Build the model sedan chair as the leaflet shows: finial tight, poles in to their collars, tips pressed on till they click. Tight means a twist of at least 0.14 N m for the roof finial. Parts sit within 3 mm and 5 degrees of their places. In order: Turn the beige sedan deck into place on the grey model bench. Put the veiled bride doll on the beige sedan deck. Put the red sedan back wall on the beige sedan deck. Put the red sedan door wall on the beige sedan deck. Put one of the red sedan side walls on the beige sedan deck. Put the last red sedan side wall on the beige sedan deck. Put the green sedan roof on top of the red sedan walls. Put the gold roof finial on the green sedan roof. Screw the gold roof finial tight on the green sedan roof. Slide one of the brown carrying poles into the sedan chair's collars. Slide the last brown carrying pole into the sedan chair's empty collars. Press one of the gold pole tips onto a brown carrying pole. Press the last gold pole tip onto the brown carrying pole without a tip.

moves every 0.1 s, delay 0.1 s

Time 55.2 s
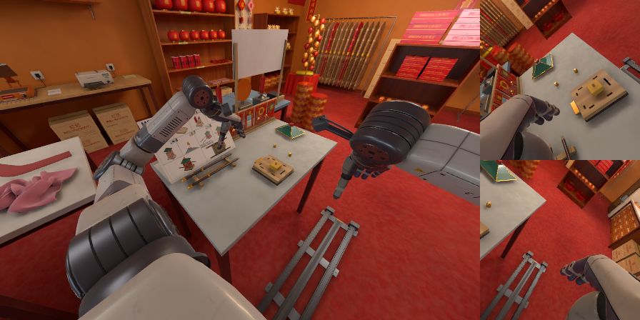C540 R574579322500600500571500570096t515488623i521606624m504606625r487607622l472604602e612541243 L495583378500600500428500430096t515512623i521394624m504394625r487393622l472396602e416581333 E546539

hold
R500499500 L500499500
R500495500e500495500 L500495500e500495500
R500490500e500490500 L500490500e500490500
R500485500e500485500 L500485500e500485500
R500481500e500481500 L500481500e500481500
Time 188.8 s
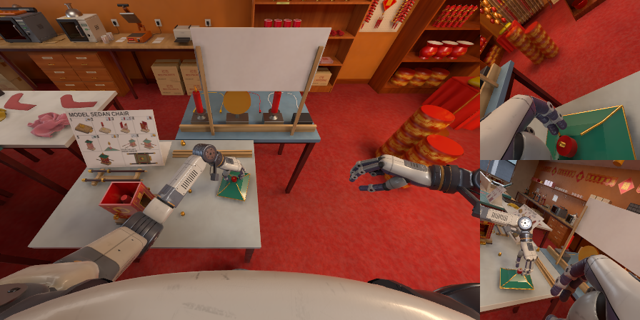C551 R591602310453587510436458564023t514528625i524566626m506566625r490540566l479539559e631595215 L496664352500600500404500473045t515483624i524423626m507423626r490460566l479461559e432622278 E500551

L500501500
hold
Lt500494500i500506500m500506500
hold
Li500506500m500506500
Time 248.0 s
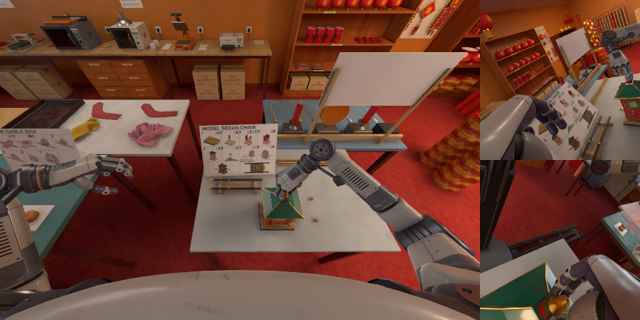C551 R548643320500600500407500463021t515528624i524564625m507564626r490540561l479540555e616604271 L416602308547587511437542435046t515484624i524423625m506423625r490459566l478461560e398620230 E500551

R500500499500563500500r500500497l500500498
R499499500501564500500t502514496i500495499m499493497l500500498e512504455
R499499500501564500500t502515496m500492497r500501497l500500498
R499499500501564500500t502516496i499494499l500501498e484527463
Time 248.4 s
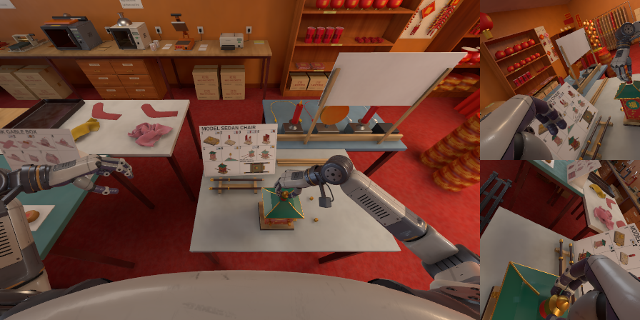C551 R548643320501600499410501543020t515529624i524564625m506564626r491540558l479540553e624605255 L416602308547587511437542435046t515484624i524423625m506423625r490459566l478461560e398620230 E500551

R499500500501565500500
R499500501501566500500m499491497r499501499
R499499501501567500500
R499499501501566499500
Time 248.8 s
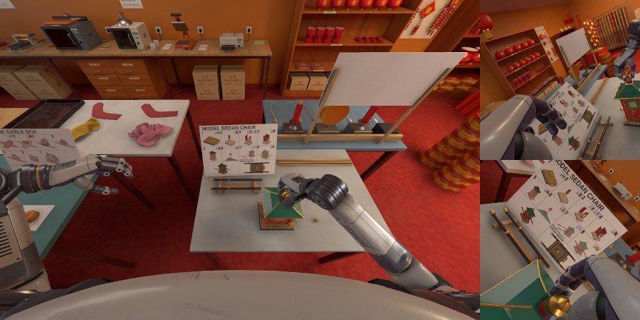C551 R547643321499600499474501597020t515529625i523564625m506564626r490541557l479541551e613618242 L416602309547587511437542435046t515484624i524423625m506423625r490459566l478461560e398620230 E500551

R499499500500556499500r500502499l500501500
R499499500500542499500t502512497i500496499m500493497r500501499
R500500500500515499500t501505499i500498499m500497499
R500500500500487499500t500499500i500501500m500501500r500499500l500499500
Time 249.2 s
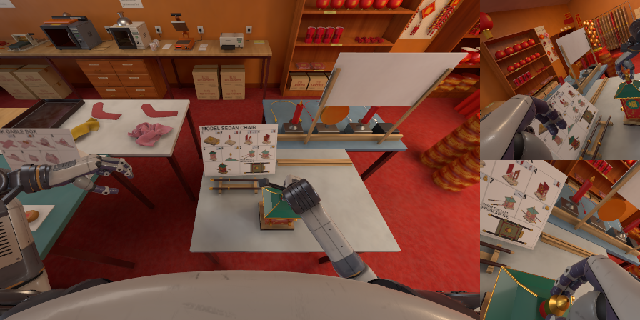C551 R548643320499600500540500592020t515529625i524564625m506564626r490543556l478542551e589631241 L416602308547587511437542435046t515484624i524423625m506423625r490459566l478461560e398620230 E500551

R501500500499460499500t500497500i500503500m500503500
R501500500499444499500t500495500i500505500m500505500
R501500500500435500500t500493499i500508500m500508499r500500503l501498502
R500500499500433501500t500495500i500505500m500506500r500499504l501499505
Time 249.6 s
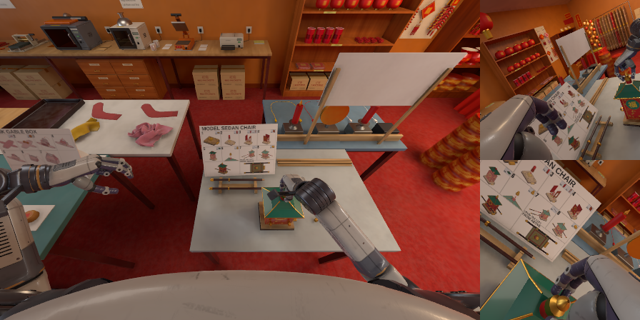C551 R547643321501600499476501597031t515524625i524570625m506569626r490541557l478540551e608621242 L416602309547587511437542435046t515484624i524423625m506423625r490459566l478461560e398620230 E500551

R500500500500434501500m500503500r500499508l500500504
R500499500499436501500l500500503
R501499501499436501500t500501500l500500502e519470536
R501499501499437502500r500500502
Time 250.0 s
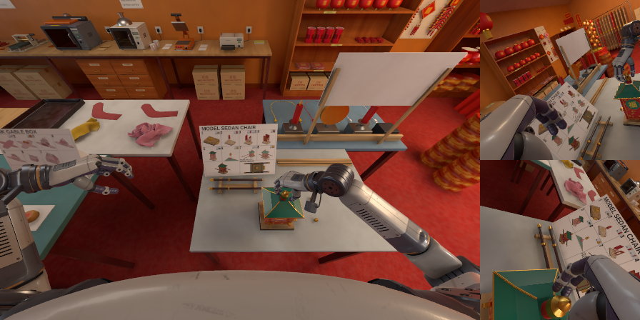C551 R547643320502600500416502554036t515521625i524572625m506572626r490540564l478540556e623607249 L416602308547587511437542435046t515484624i524423625m506423625r490459566l478461560e398620230 E500551

R500500501499435502500r500500502l500500502
R499500501499434501500t500503500i500498500m500497500l501499503
R499499501499441501500t500506500i500495500m500494500
R499499500499453501500
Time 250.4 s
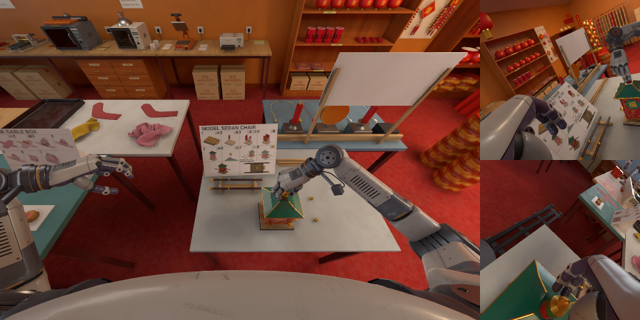C551 R548643320501600500404501473033t515523625i524571625m506571626r490540566l479539559e621603265 L416602308547588511437542435046t515484624i524423625m506423625r490459566l478461560e398620230 E500551

R499499500499471501500t500505500i500495500m500494500
R500500499500486500500t500502500i500495500m500494500
R500500499t500500499i500495500m501494500
Ri500495500m501494499
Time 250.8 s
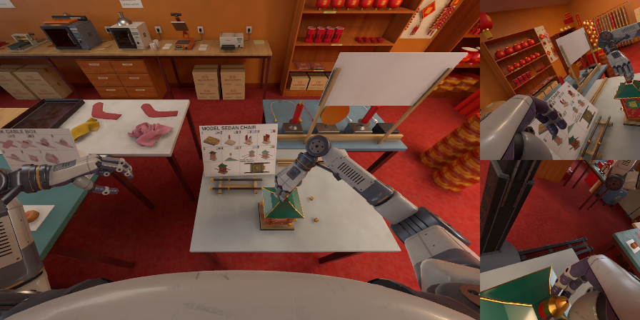C551 R548643320500600500419500441023t515527625i524565625m506564626r490540566l479539560e615603275 L416602308547587511437542435046t515484624i524423625m506423625r490459566l478461560e398620230 E500551

Ri500494500m500500499
Rt500503500i500499500m500498499
Rt501510499i499498499m499496499r500500499l500501499
R500500500500504500500t501515497i499496498m500493498r500500497l500500497
R500500500500515500500t501516496i499494498m500492497
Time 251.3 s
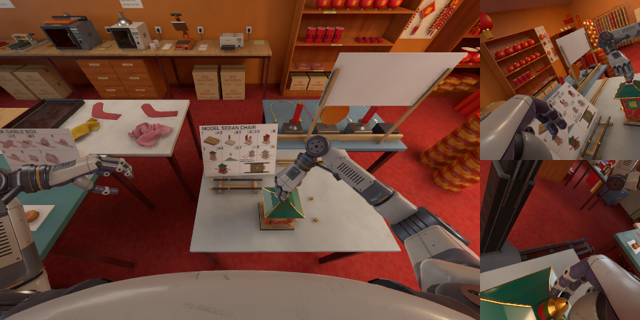C551 R548643320500600500419500441021t515526625i524562626m506562626r490540566l479539559e615603275 L416602308547587511437542435046t515484624i524423625m506423625r490459566l478461560e398620230 E500551

R500501500500530500500t502517495i499492497m500491496r500500497l501500497
R501501499500547500500t502517495m499490495r500500497l501501497
R501501499500559500500t502520494i498491497m499489495r500500497e522501454
R501500499500564500500t503522493i498490497m499488495r500500497l500500498
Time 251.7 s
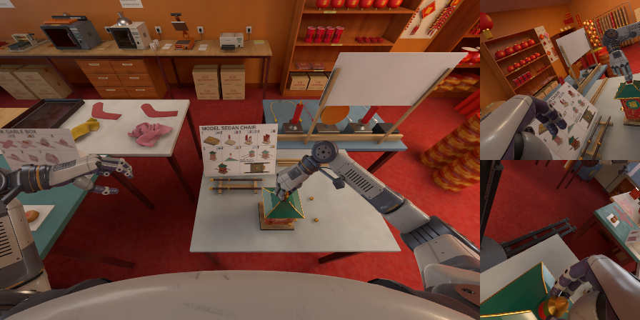C551 R547643320500600500404500473019t515527624i524562625m507561625r490540562l479539556e620603268 L416602308547587511437542435046t515484624i524423625m506423625r490459566l478461560e398620230 E500551

R499500499500564500500t503523492i498489496r500500497l500500498e506513452
R499500499501563500500l500500498e491525455
R499500500501564500500r500501497l500501498
R499500500501566499500e460543467
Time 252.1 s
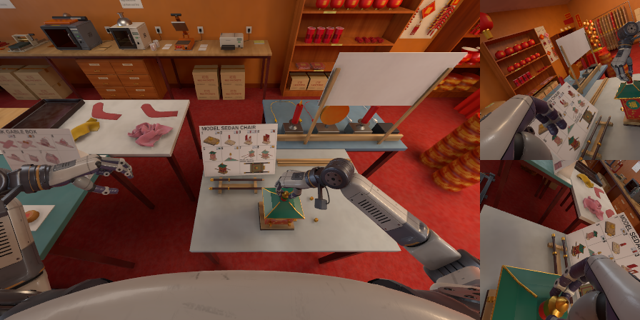C551 R547643320500600499416501554018t514528624i524562625m506561625r490540559l479540553e623607250 L416602308547587511437542435046t515484624i524423625m506423625r490459566l478461560e398620230 E500551

R499500500501567499500
R499500500501568499500
R499500500500566499500m499488494r499501499l500501499
R499500500500556500500
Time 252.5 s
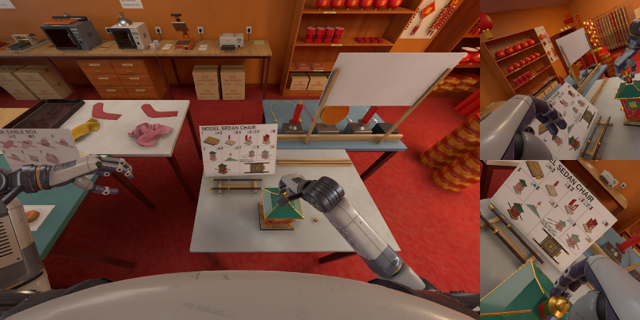C551 R548643321500600500487500599018t514528624i524562625m506561625r491541557l479541552e604624240 L416602309547587511437542435046t515484624i524423625m506423625r490459566l478461560e398620230 E500551

R499500500500540499500t503518495i499492498m500491496
R499500500500512499500t501506499i500497499m501497499r501500500l500500501
R499500499500484499500t500499500i500501500m501501500r501499501l500499501
R501501499499458499500t500497500i500503500m500503500e552480497
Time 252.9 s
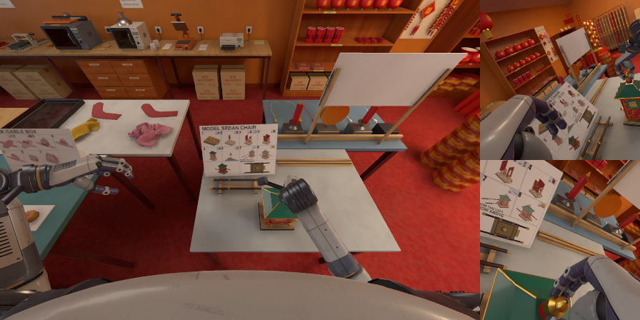C551 R548643320500600500537500593020t515527624i524562625m506561625r490542556l478541551e589632240 L416602308547587511437542435046t515484624i524423625m506423625r490459566l478461560e398620230 E500551

R501501499499443500500t499495500i500505500m500505500
R500500500499435500500t500493500i500508500m500512500r499500503l501499503
R499499500500433501500t500496500i500507500m500512500r499499504
R500499500500434501500t500499500m500506500
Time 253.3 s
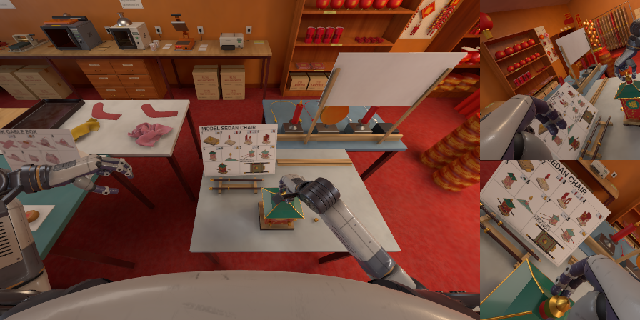C551 R547644320501600499474501597030t514522624i524568625m506567625r491541558l478540552e608622241 L416602308547587511437542435046t515484624i524423625m506423625r490459566l478461560e397620230 E500551

R501499500499436502500t500501500r500500505l500499505e538458531
R501499501499437502500m500498500r500500504
R500499502499436502500r500501503e501486541
R500499502500435502500m500499500r500500502
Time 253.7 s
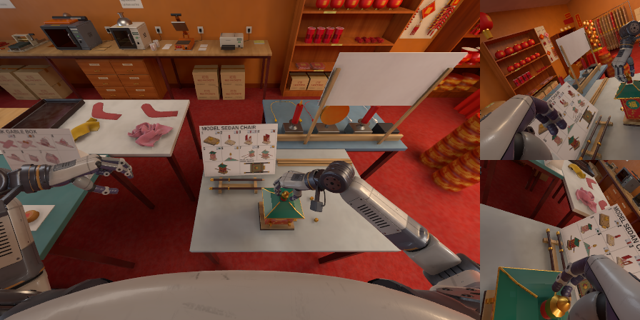C551 R548643320502600499410502544036t515521624i524572625m506573625r490540564l479539558e624606252 L416602309547587511437542435046t515484624i524423625m506423625r490459566l478461560e398620230 E500551

R499500501499434502500t500503500i500497500m500496500l500500501
R499499500499443501500t500505500i500495500m500495500
R499499500499455500500m500495500
R500499500500472500500t500504500i500495500m500495500
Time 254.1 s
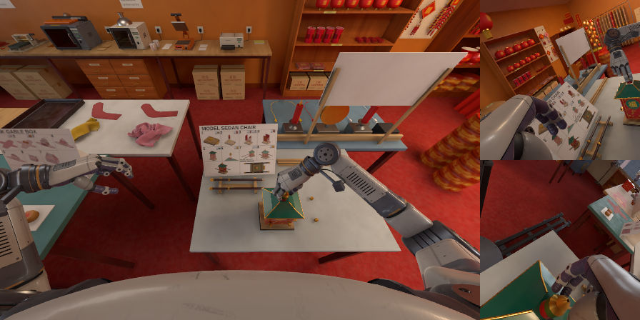C551 R548643320500600500407500463031t515524624i524570625m506570625r490540566l478539559e618604269 L416602308547588511437542435046t515484624i524423625m506423625r490459566l478461560e398620230 E500551

R500500500t500504500i500495500m500495500
Ri500495500m500495500
Rt500499500i500497500m500495500
Rt500502500m500499500
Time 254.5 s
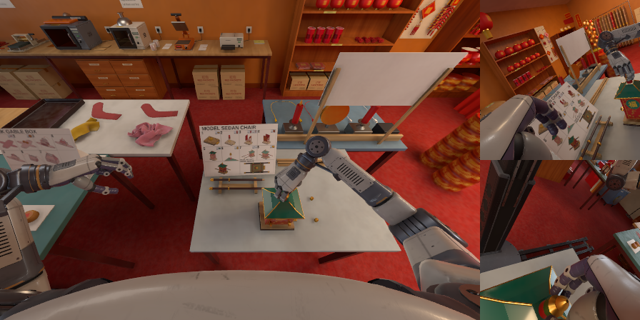C551 R548643320500600500419500442022t515527624i524565626m506564626r490540566l478539559e615604275 L416602308547587511437542435046t515484624i524423625m506423625r490459566l478461560e398620230 E500551

R500500501500505500500t501512497i499495498m500496498r500500499l501501499
R500500501500516500500t502522494i498491497m500492496r500500497l501501497
R500500500500531500500t503525491i498489496m499490495
R501500499500548500500m499490495r500500497
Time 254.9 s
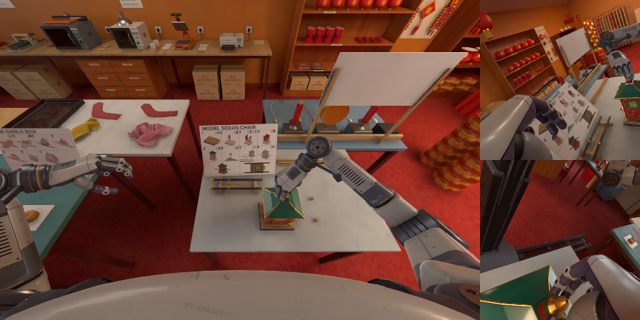C552 R548643320500600500414500449019t514529624i524564625m507562625r490540565l479539558e616604273 L416602308547587511437542435046t515484624i524423625m506423625r490459566l478461560e398620230 E500551

R501500499500559500500t504524492i498487496m499489495r500500497l501500498
R500500499500564500500t504523492l501500498e519501451
R499500499501565500500m500489496r500500497l500500498e505513452
R499500499501565500500r500500497l500500498e487529453
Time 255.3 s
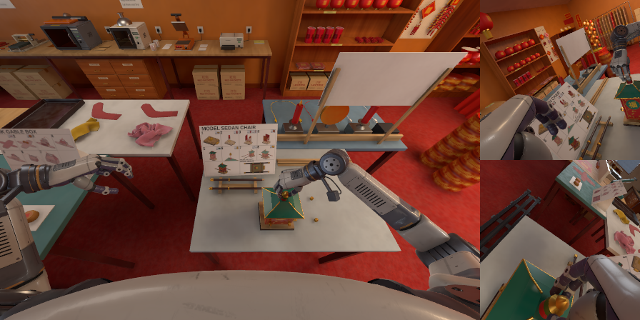C551 R548643321501600499402501517018t514530624i524563625m506562625r490540561l479540555e623604258 L416602308547587511437542435046t515484624i524423625m506423625r490459566l478461560e398620230 E500551

R499500500501566500500e469540459
R499500500501567499500r500501498l500501498
R499500500501568499500
R499500500501568499500
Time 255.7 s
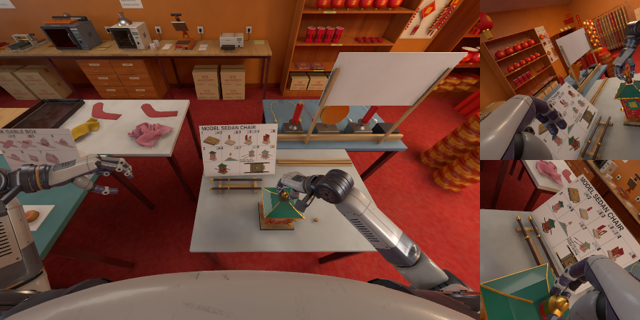C551 R548643320500600499450501586018t513529624i524563625m506562625r490540558l479540553e614617242 L416602308547587511437542435046t515484624i524423625m506423625r490459566l478461560e397620230 E500551

R499500501500564499500t505524492r500501499l500501499
R499500500500553499500
R499499500500534499500t504516496i498492498m499493497
R499500500500505499500t501504499i500498499m500498499
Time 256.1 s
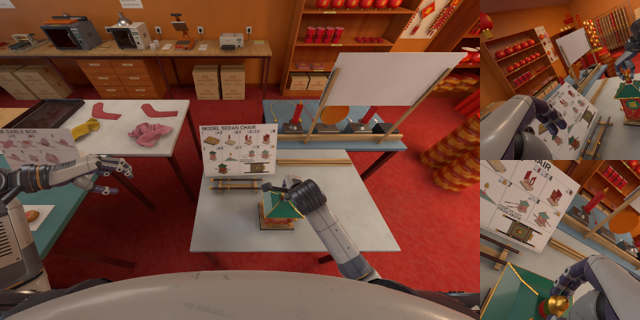C551 R548643321499600500530500595018t513530624i524563625m506562625r490541557l478541552e588632239 L416602308547587511437542435046t515484624i524423625m506423625r490459566l478461560e398620230 E500551

R500500500499478499500t500498500i500501500m500501500r500499501l500499501
R501501500499454499500t500497500i500503500m501504500
R501501499499441500500t499494500i500506500m500508500
R500500499500434501500t500493500i500508500m500510500r500500503l500500503
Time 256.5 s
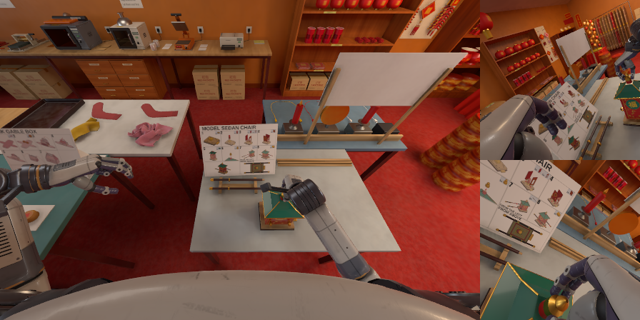C551 R548643321501600499513500599022t514527624i524565625m506564625r491541558l478541552e594630239 L416602308547587511437542435046t515484624i524423625m506423625r490459566l478461560e398620230 E500551

R499499500500433501500t501495500i500506500m500508500r500500503l500500503
R500499500500433501500t501498500i499502500m500503500l500499503
R500499501499433501500t501500500r499501504l500500502e536459536
R501499501499433502500m500499500
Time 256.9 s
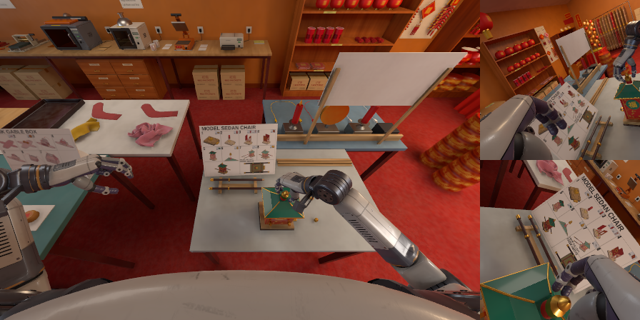C551 R547643320502600500424502565037t514521624i524572625m506573625r490540561l478540556e622608249 L416602308547587511437542435046t515484624i524423625m506423625r490459566l478461560e398620230 E500551

R500499501499433502500m500499500r500501503l501500502e497487545
R500500501499433502500r500500502
R499500500499436501500t500505500i500495500m500495500r500499502l501499503
R499499501499447501500r500499502
